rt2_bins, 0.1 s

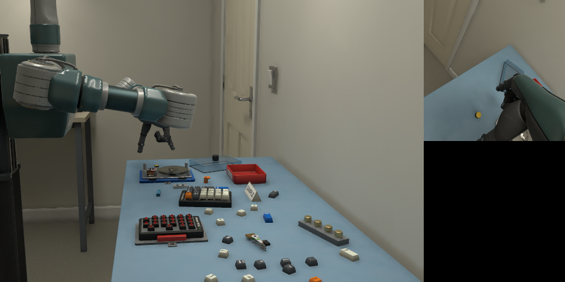R 349 237 917, 1 -1 -100, 96 27 1, 70, tips 15 -11 123, 15 103 125, 6 44 74, -10 41 66, -22 39 59. Base. Camera 297 -1285 1246, 15 97 -20, 99 -15 1

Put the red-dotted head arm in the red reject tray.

0 128 128 128 128 128 128 66 128 128 128 128 128 128 128 128 128 128 128 128 128 128 128 128 128 128
